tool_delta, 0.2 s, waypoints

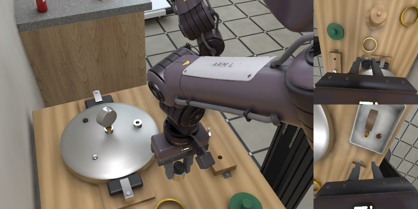R 142 673 711, -1 100 0, 68 0 73, 34. L 46 597 397, 0 100 0, -93 0 -37, 33. Base. Camera 779, 0 70 71, 100 0 0

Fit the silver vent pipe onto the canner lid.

R462474498 L500500499500500500467 B500500500
